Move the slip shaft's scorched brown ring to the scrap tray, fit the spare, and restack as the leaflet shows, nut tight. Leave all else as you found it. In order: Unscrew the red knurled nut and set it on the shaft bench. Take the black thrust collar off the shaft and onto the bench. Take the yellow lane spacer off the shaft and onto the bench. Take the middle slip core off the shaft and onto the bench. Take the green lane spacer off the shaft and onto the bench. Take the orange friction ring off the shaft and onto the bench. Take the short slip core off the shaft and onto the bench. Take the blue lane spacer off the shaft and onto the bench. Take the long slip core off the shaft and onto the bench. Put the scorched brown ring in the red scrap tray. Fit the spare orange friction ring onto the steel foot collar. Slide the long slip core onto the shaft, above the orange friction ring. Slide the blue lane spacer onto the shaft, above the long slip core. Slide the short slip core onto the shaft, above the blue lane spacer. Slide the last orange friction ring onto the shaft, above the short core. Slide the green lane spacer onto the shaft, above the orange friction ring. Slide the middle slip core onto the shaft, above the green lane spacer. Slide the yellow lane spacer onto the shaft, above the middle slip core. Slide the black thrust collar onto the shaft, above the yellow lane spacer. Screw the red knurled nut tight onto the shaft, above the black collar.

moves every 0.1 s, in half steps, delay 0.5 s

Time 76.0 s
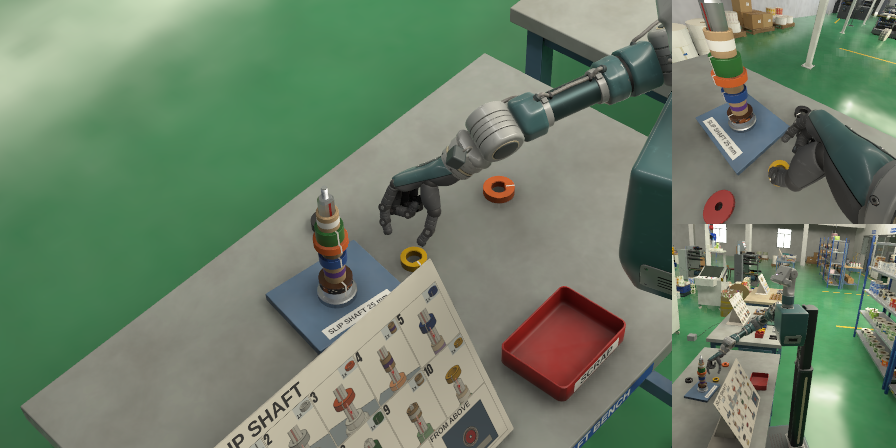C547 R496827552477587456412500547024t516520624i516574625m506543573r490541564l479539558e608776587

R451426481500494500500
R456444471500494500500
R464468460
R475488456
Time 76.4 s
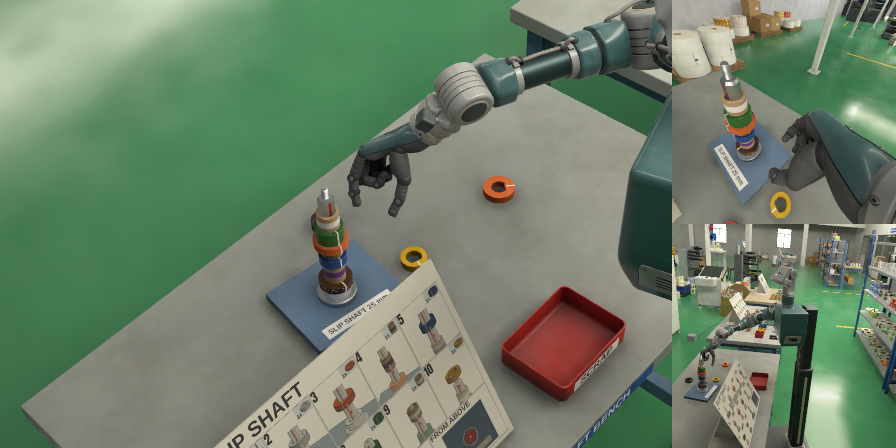C547 R485808551479587455409500542029t515516625i515578626m506543574r490540566l479539560e597770591

R488498469
hold
hold
hold
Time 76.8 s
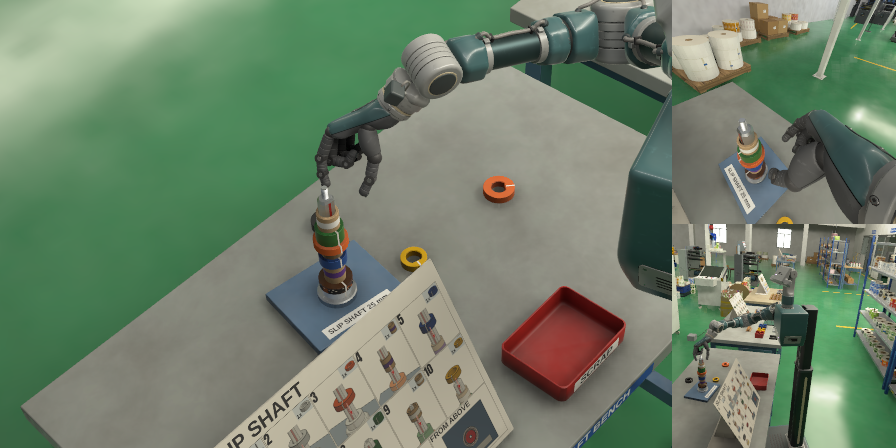C547 R475794547481587454407500538029t515516624i515578625m506543574r490540566l479539560e584767591

R493506482
R486512463
R485514457e475508486
R488510465t500503500i500497500
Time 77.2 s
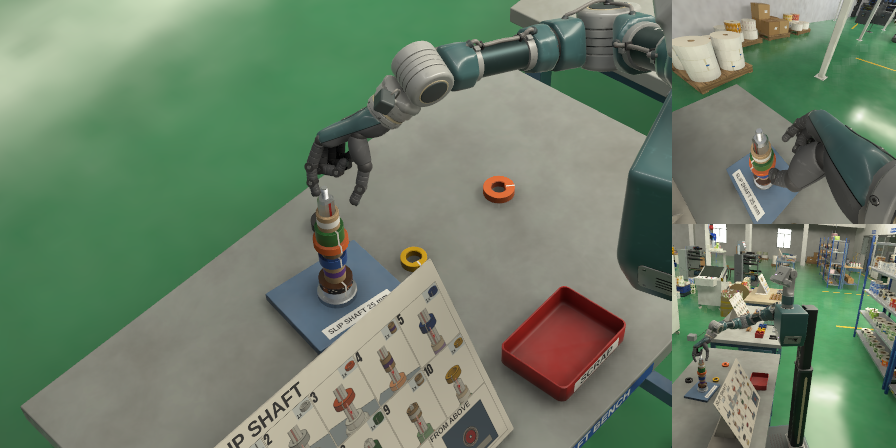C547 R472794542481587454407500538029t515516624i515578625m506543574r490540566l479539560e579768589

R493504478t500509500i500492500
R497502488t500512500i500488500
Rt500502500i500497500
R500500496t501504499i501496499m500500499r500500499l500500499
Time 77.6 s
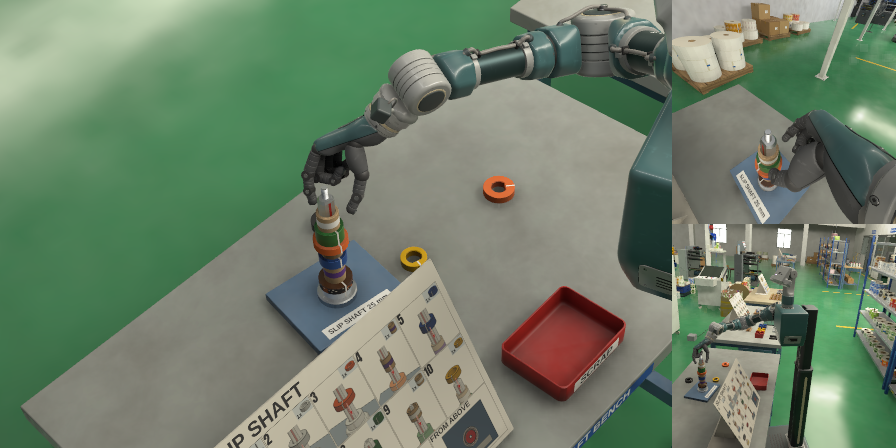C547 R471795539481587454407500538029t515516624i515578625m506543574r490540566l479539560e577769587

Rt501511497i501490497m500500497r500500497l500500497
Rt502517496i502485496l501500497
Rt501515496m500500497r500500497
Rt501517496i502485496m500500497r500500497l501501498
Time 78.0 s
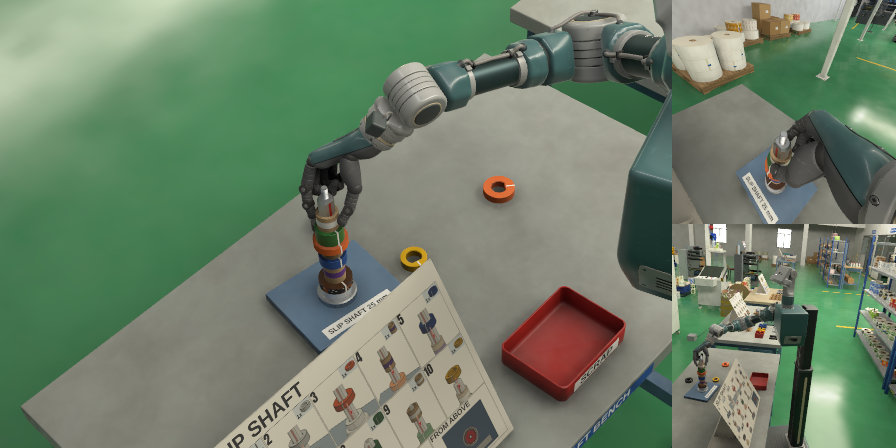C547 R469797534481587454407500538018t515524625i515569626m506543574r490540566l479539560e573770585

Rm500500497l501500498
Rm500500497r500500497l500500498
Rm500500497l500500498
Rm500500497r500501497l500500498
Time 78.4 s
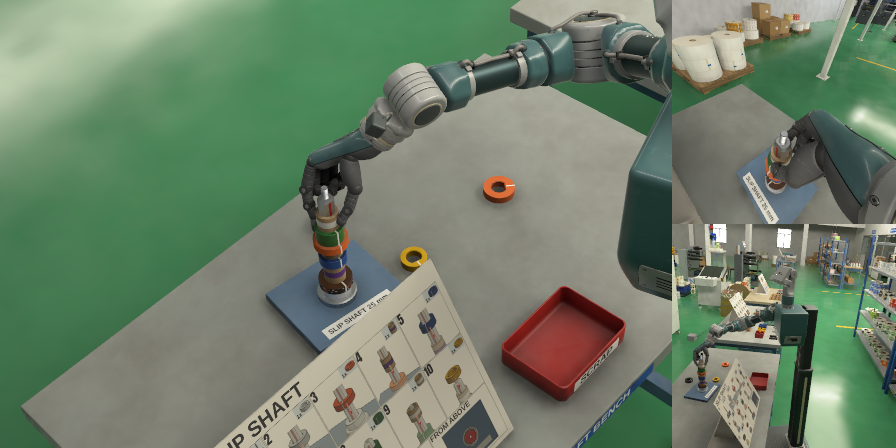C547 R469797534481587454407500538016t515525624i516568625m506543571r490540563l479539557e573770585

hold
Rm500501497r500501498l500501498
R500498498
R500492498
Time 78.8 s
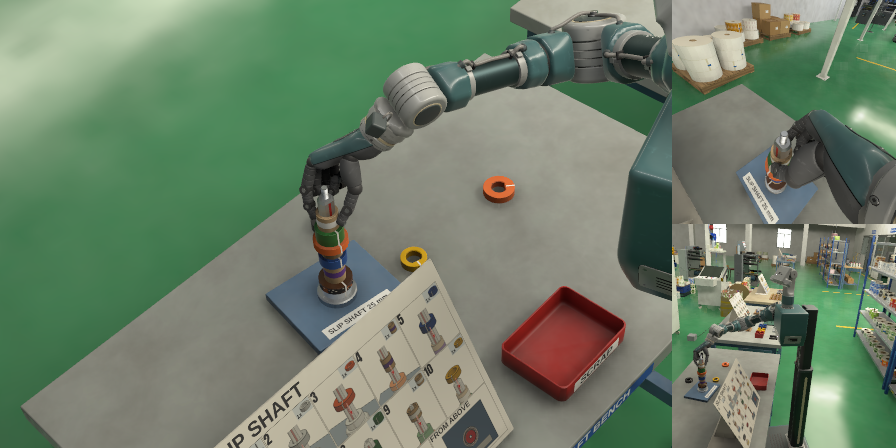C547 R469797534481587454407500538016t515525624i516567625m506544567r490540560l479540554e573770585

R500482498m500501499r499501499l500501499
R500466498
R500450498
R500428498r500502499
R500412498
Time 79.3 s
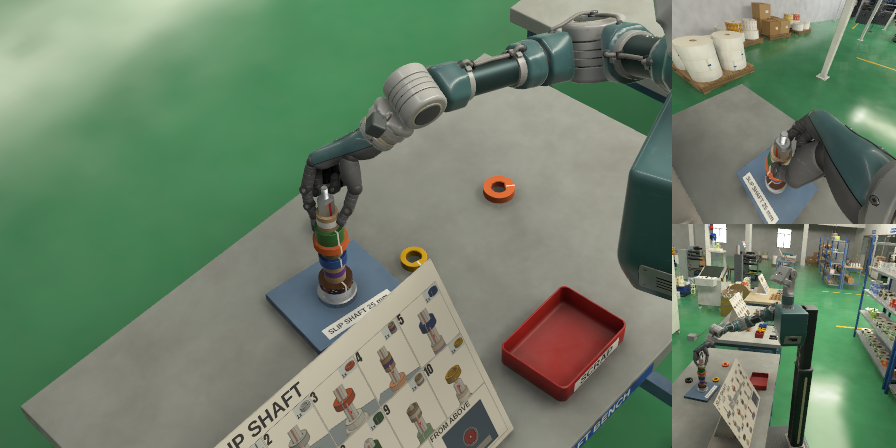C547 R469797534481587454407500538016t515525624i516567625m506544564r490541557l479540552e573770585

R500420498
R500440496
R500468496
hold
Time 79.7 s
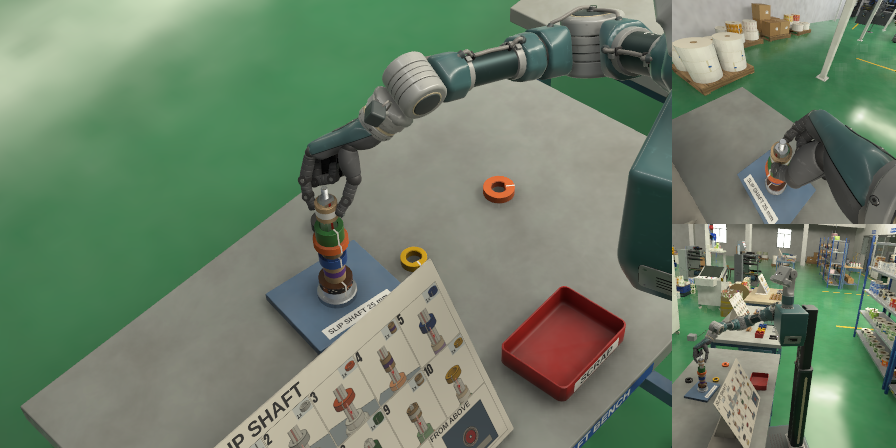C547 R469791534481587454407500538016t515525624i516567625m506545562r490542556l478542551e572768586

hold
hold
R530502500
R558510504
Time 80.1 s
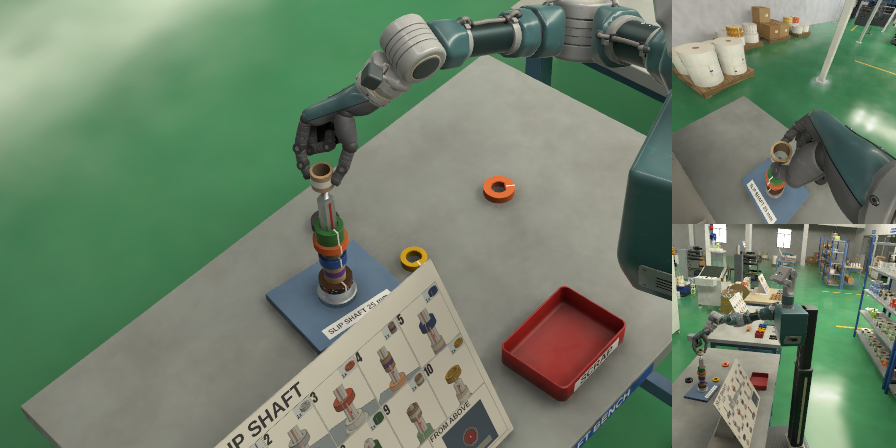C547 R469775534481587454408500538016t515525624i516567625m506545562r490543555l478542551e568762587

R580526505500502500500e575506525
R586546505
R578566503500502500500
R566578502
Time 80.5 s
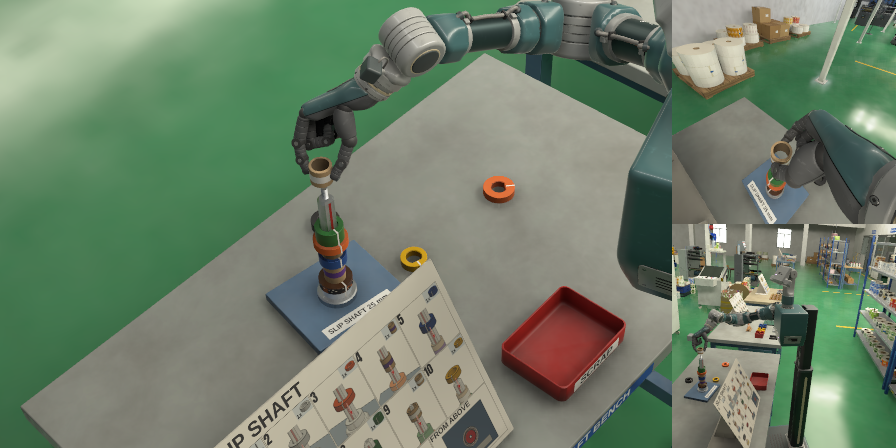C547 R469773534481587454407500538016t515525624i516567625m506545562r490543555l478542551e568761587

R558586502
R556588504
R554590503500502500500
R554590501
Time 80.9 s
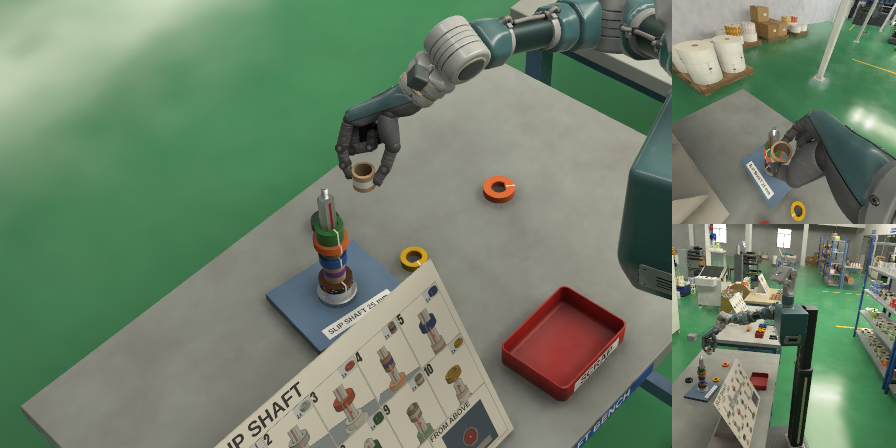C547 R486781536480587454408500539016t515525624i516567625m506545562r490543555l478542551e582762592

R556590502500502500500e563504494
R554588503
R552590503500502500500
R546592501
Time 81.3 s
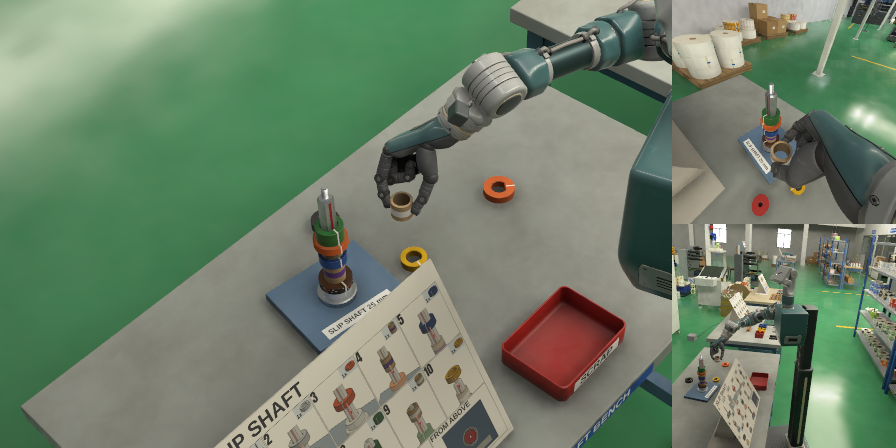C547 R498799537480587454408500540016t515525624i516567625m506545562r490543555l478542551e599767592

R534594500500502500500
R520590499t501513497i501489497
R510570499t500504499i500496499
R504544498t500499500i500501500
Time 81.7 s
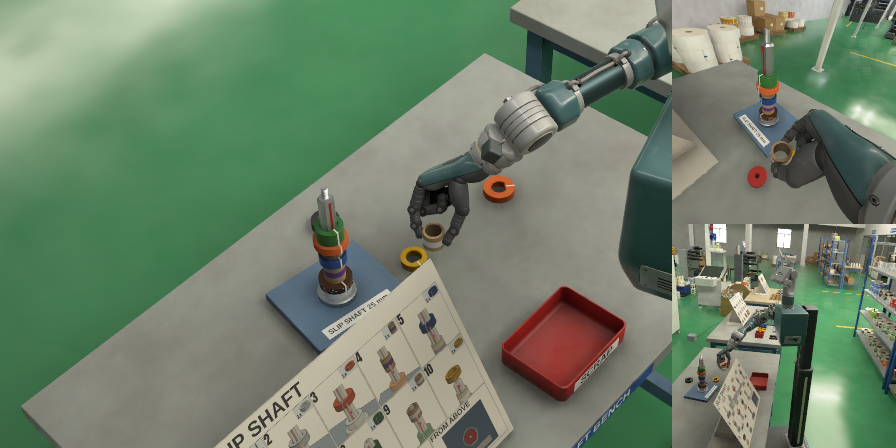C547 R509818539479587454409500541016t515525624i516567625m506545562r490543555l478542551e613769591

R500520498t500499500
R500506498t500498500i500501500
Rt500498500i500502500
Rt500494500i500506500m500499502r500499501l500499501
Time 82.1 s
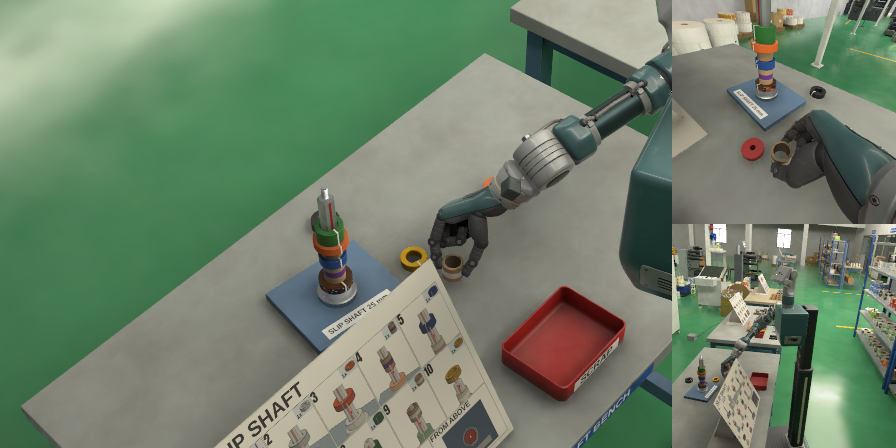C547 R515836539479586454409500541016t515525624i516568625m506545562r490543555l478542551e620775586

Rt500493500i500507500m500499505r500499502
Rt500495500m500499506r500498506l500499504
Rm500500506r500499504
R500482496m500500506r500499506l501499506
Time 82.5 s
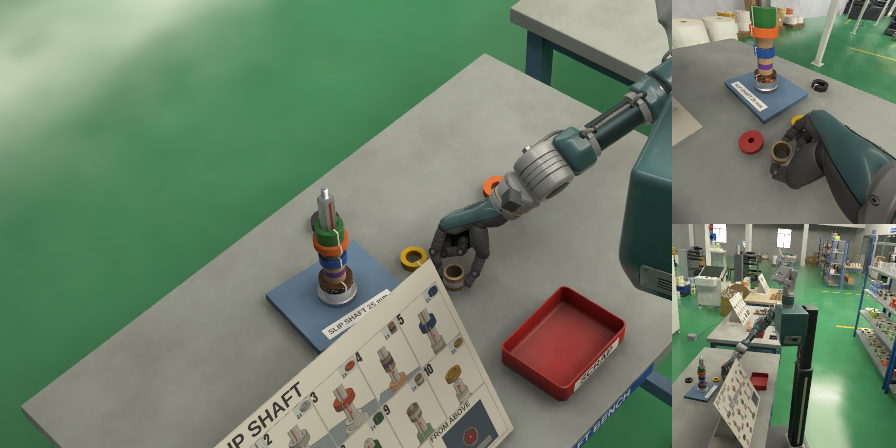C547 R515842539479586454409500542020t515522624i515570625m506545562r490543555l478542551e620777585

R498456498m500500505r500499505
R486432503t500495500i500506500r500499504l501499504e488466523
R463424510r500500502
R441424514500498498500r500500501
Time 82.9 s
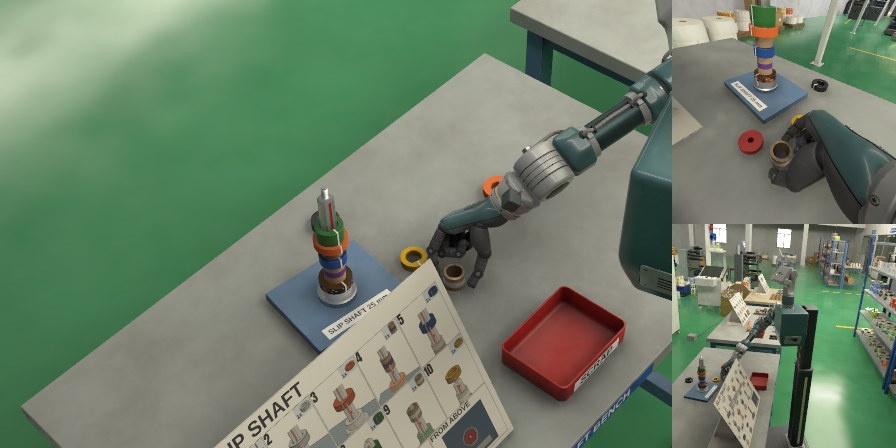C547 R515842539479587455409500542029t515516624i515577625m506544568r490541560l478540553e620777585

R425430517500496500500
R419434521
R419434521502498500500
R419434521502498500500
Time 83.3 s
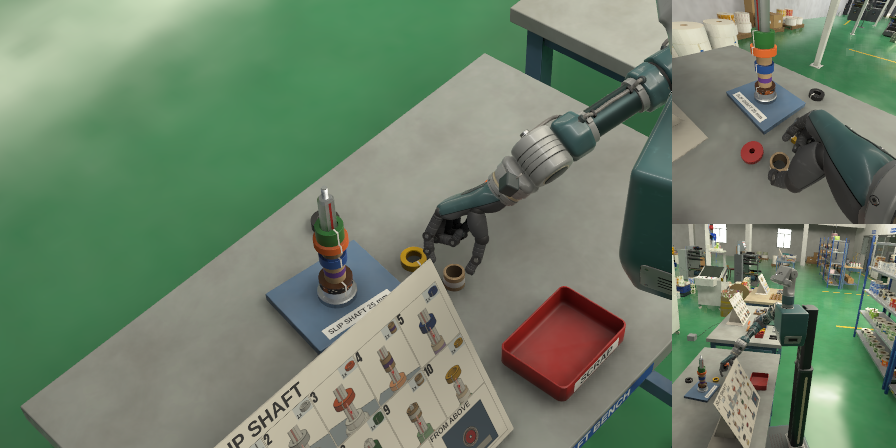C547 R513832540479587455409499542034t515513624i515580625m506544574r490540565l479539559e619774587

R417434521500496500500
R421440515e428480503
R426448501e430484498
R441464482
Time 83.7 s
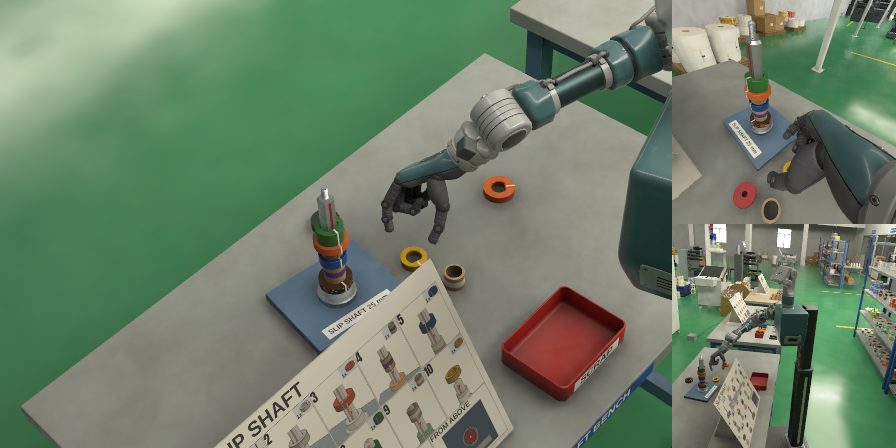C547 R497817544480586454408500540037t515511624i515583625m506544574r490540566l479539559e607770591

R458482463
R476496462
R491500477502500500500
hold
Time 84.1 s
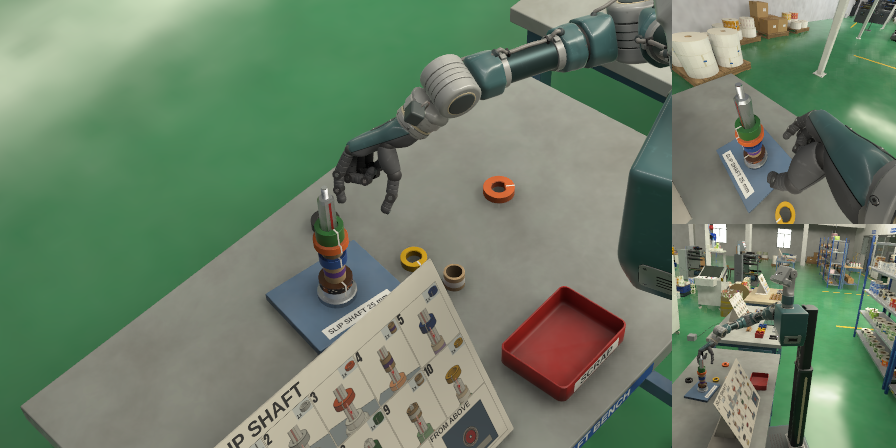C547 R480804548481587454408500538037t515511624i515583625m506544574r490540566l479539559e591767592

hold
hold
R493506482
R486512465
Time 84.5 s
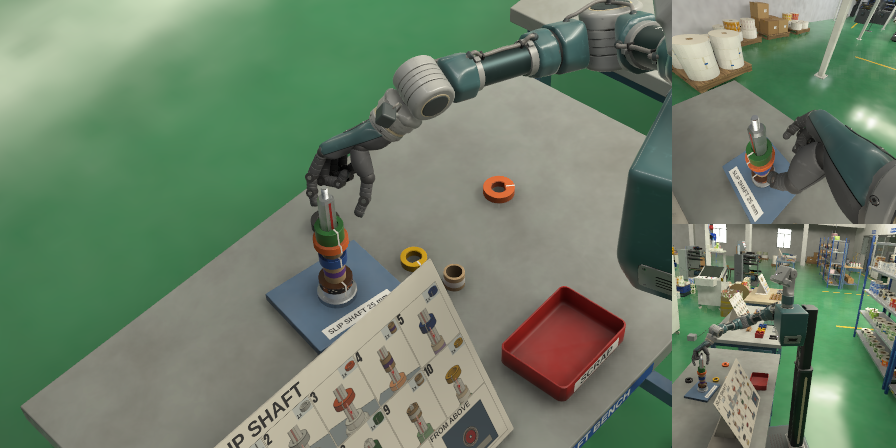C547 R472801543481587454408500538037t515511624i515583625m506544574r490540566l479539559e580768589

R487514459
R488510463t500504500i500497500
R493504478t500510500i500491500
R497502488t500513500i500488500
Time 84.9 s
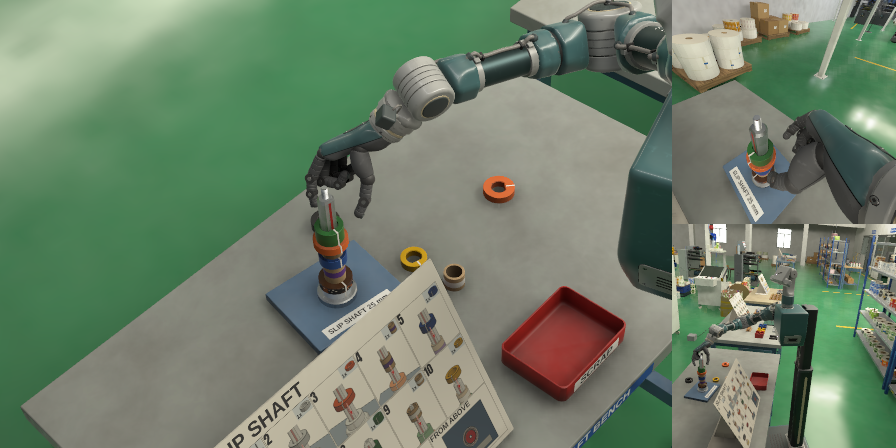C547 R472801542481587454408500538037t515511624i515583625m506544574r490540566l479539559e580768589

R500500496t500501500i500499500
Rt501505499i501496500m500499499r500500499l500500499
Rt501511498i501489498m500500497r500500497l500500497
Rt501516497i501484497m500500497l501500497
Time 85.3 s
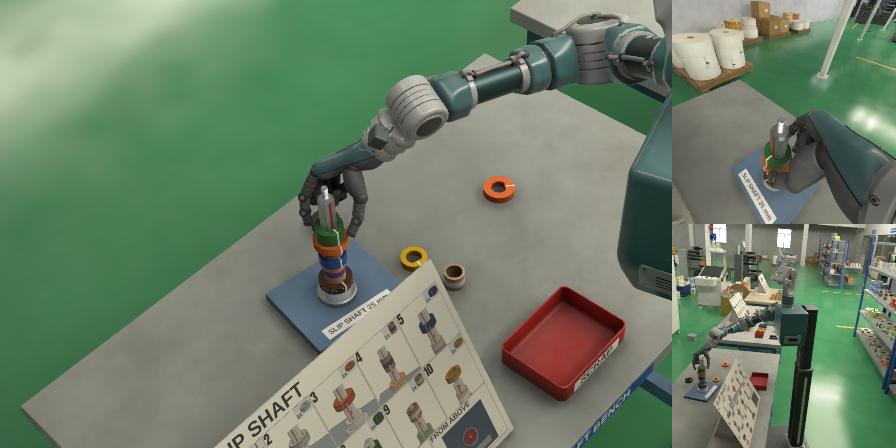C547 R469804534481587454408500538034t515513624i515581625m506544574r490540566l479539559e575771585

Ri501486497m500500497r500500497
Rt501518497i502484497m500500497r500500497l501501497
Rt501518496m500500497
Rm500500497r500500497l500500498
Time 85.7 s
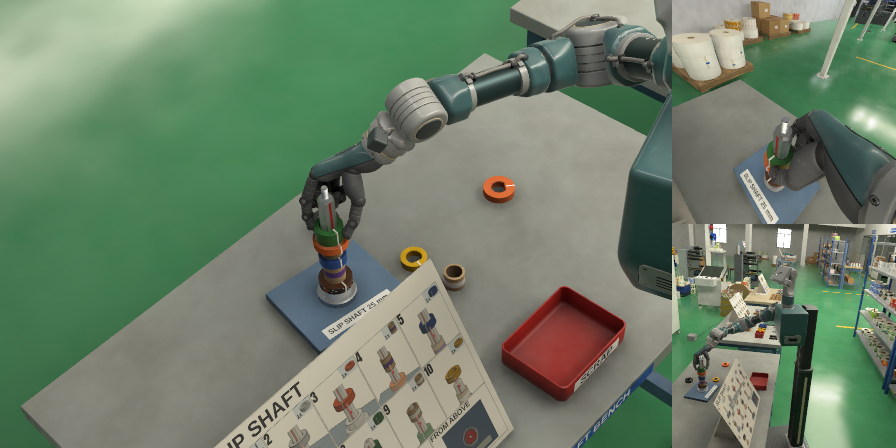C547 R469804534481587454408500538025t515519624i516575625m506544573r490540565l479539559e575772585

Rm500500497r500501497l500500498
hold
Rm500500497r500501498l500501498
hold
